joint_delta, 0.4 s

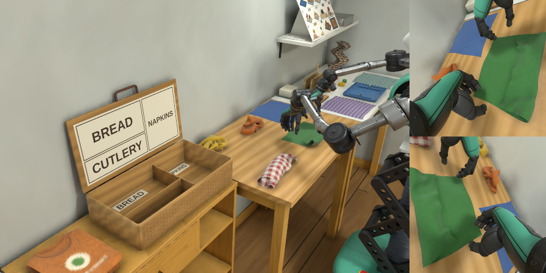R joints 82 47 -92 90 78 -51 6, 547 -152 862, -13 -10 -99, 76 63 -17, 40, tips 15 19 124, 21 74 125, 4 74 125, -12 75 122, -27 76 110. L joints 53 24 -50 86 48 -76 3, 546 62 860, -14 12 -98, -75 63 18, 40, tips 15 -19 124, 21 -74 126, 4 -74 125, -13 -75 121, -27 -77 109. Torso joints 273. Base. Camera -127 1665 1712, 53 -71 -46, -80 -60 0

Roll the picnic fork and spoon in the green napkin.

R473494541441626518234499t500500500i500500500m500500500r500500500l500500500 L510502516449600547295501t500501500i500500500m500500500r500500500l500500500
